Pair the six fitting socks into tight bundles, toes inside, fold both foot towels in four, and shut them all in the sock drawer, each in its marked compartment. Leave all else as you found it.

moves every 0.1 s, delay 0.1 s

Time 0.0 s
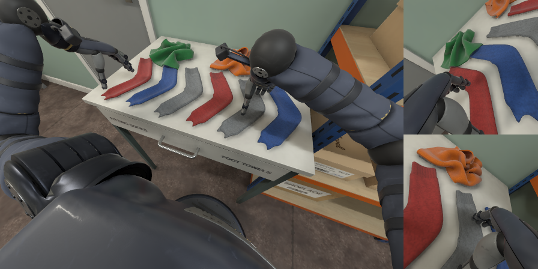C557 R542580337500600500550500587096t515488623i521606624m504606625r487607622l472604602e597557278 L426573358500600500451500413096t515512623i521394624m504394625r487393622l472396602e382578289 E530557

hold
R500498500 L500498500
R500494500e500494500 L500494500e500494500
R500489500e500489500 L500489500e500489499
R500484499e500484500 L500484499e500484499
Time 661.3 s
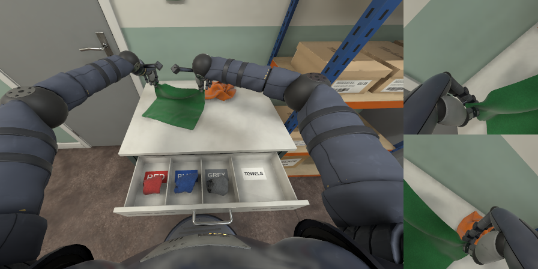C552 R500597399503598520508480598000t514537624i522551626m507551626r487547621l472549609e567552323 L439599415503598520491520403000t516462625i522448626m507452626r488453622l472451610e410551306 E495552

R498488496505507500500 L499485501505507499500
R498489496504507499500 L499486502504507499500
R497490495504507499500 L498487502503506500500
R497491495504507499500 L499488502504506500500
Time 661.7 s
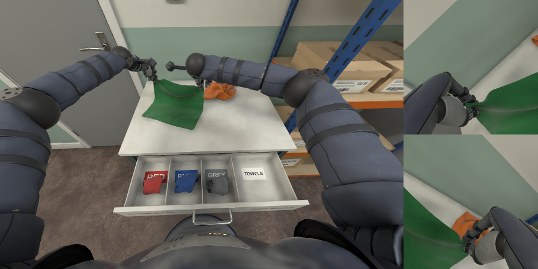C552 R499592397506596526518473595000t513537624i522551626m507551626r487547621l472549609e564550324 L439593416505596526481526405000t516462625i522448626m507452626r488453622l472451610e408551304 E495552

R498491496503506500500 L499487501504506499500
R498491496503505500500 L499489501503505499500
R498492496503505499500 L499490501503504500500
L500494501502503500500
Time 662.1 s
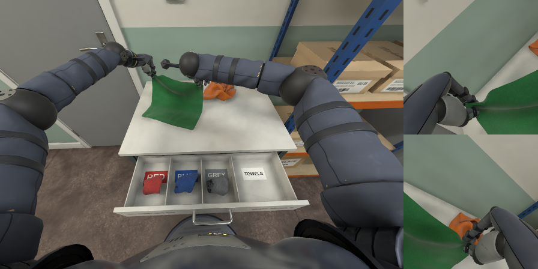C552 R498589396508595529525469592000t513537624i522550626m507551626r487547621l472549609e561548324 L438589416508595530475531408000t516462625i522448626m506452626r488453622l472451610e406551303 E495552

R500499500500501500500
R501500500
hold
hold
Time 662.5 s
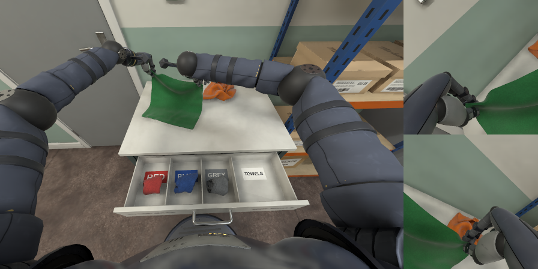C552 R498589396509595529526469592000t513537624i522550626m507551626r487547621l472549609e561548324 L438588417508595530474531409000t516462625i522448626m506452626r488453622l472451610e406551303 E495552

hold
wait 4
R500504498501501500500 L499504498501500500500
R500508497502501500500 L498509497e495501497
R499510496503500499500 L497511496502501499500
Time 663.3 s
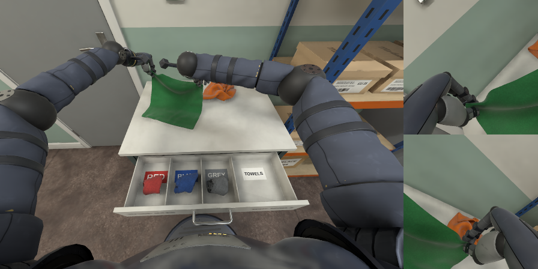C552 R498590396509595530526469591000t513537624i522550626m507551626r487547621l472549609e561549324 L438590416508595531474532409000t516462625i522448626m506452626r488453622l472451610e405552303 E495552

R500510495503500499500 L497510496503501499500
R500510494503501499500 L496510495503501499500
R499510494503501499500 L497510494503501499500
R498510493503500499500 L496509494503500499500
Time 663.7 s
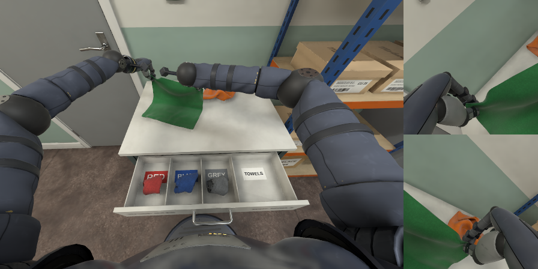C552 R498594394510593534527464589000t513537624i522551626m507551626r487547621l472549609e561551324 L437594414510593534473536410000t516462625i522448626m506452626r488453622l472451610e400554300 E495552

R499509492503500499500 L497509492503500499500
R498508490503500499500 L496508490503500499500
R497507489503500500500 L497508489503501499500
R496507488504500499500 L496508488503501499500
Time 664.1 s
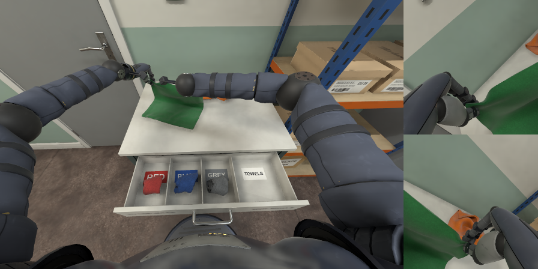C552 R497598390512592539526460588000t513537624i522551626m507551626r487547621l472549609e562553324 L435598411511592539474540412000t516462625i522448626m506452626r488453622l472451610e395556296 E495552

R495508487504501499500 L496508486504500499500
R494508486503501499500 L496508486504500498500
R495508486503500499500e495496500 L496508486503500498500
R496509487503500498500e493493501 L496507487503500499500
